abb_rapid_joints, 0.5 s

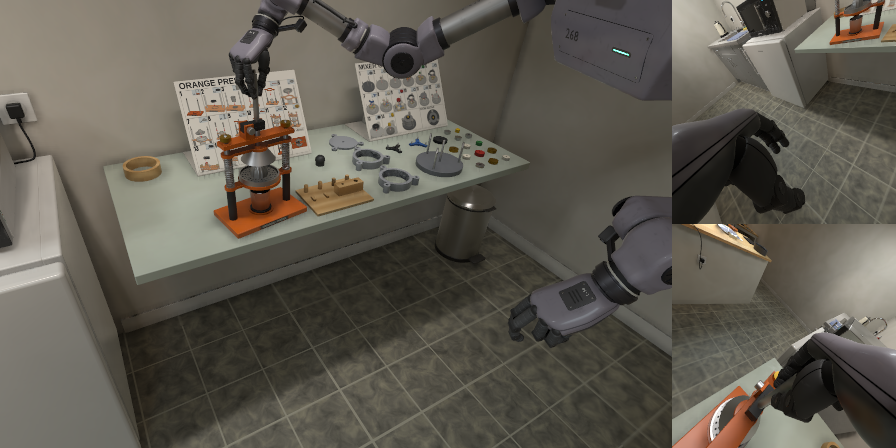R joints 47 23 70 48 -93 -43, 647 -371 1138, 0 4 -100, 72 69 3, 5, tips 15 33 124, 21 54 126, 5 52 125, -12 43 56, -28 40 51. L joints -48 12 139 15 -60 5, 200 256 947, -14 -15 -98, -99 10 12, 59, tips 15 -9 124, 24 -84 125, 5 -84 126, -11 -40 66, -27 -37 60. Torso joints 690. Base. Camera 654 650 1479, -18 -79 -58, -98 18 6
T_ROB_R: MoveAbsJ [46.9,22.5,70.1,47.9,-92.5,-43.1], vmax, fine, tool0;
T_ROB_R: g_MoveTo 5.2;
T_ROB_R: Set_thumb [14.9,33.0,124.3];
T_ROB_R: Set_index [21.0,54.1,126.0];
T_ROB_R: Set_middle [5.0,52.3,124.6];
T_ROB_R: Set_ring [-11.8,43.0,56.0];
T_ROB_R: Set_little [-27.8,40.4,51.2];
T_ROB_L: MoveAbsJ [-48.1,11.8,139.0,15.0,-59.9,4.9], vmax, fine, tool0;
T_ROB_L: g_MoveTo 59.4;
T_ROB_L: Set_thumb [15.1,-9.5,124.3];
T_ROB_L: Set_index [23.9,-83.9,125.4];
T_ROB_L: Set_middle [5.0,-83.9,125.7];
T_ROB_L: Set_ring [-11.3,-40.2,65.9];
T_ROB_L: Set_little [-27.0,-37.2,59.7];
Set_torso [689.8];
Set_base [0.0,0.0,0.0];

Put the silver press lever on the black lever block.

T_ROB_R: MoveAbsJ [36.7,14.8,86.0,14.4,-84.2,2.2], vmax, fine, tool0;
T_ROB_R: g_MoveTo 0.0;
T_ROB_R: Set_thumb [17.9,48.6,119.2];
T_ROB_R: Set_index [20.0,42.1,121.0];
T_ROB_R: Set_middle [5.0,48.8,122.5];
T_ROB_R: Set_ring [-11.7,43.1,56.1];
T_ROB_R: Set_little [-27.5,40.1,51.2];
T_ROB_L: MoveAbsJ [-48.1,11.9,139.1,15.0,-59.9,5.0], vmax, fine, tool0;
T_ROB_L: Set_thumb [15.0,-9.7,124.3];
T_ROB_L: Set_index [24.1,-84.3,125.4];
T_ROB_L: Set_middle [5.0,-83.8,125.7];
T_ROB_L: Set_ring [-11.6,-40.8,65.2];
T_ROB_L: Set_little [-27.1,-37.2,59.4];
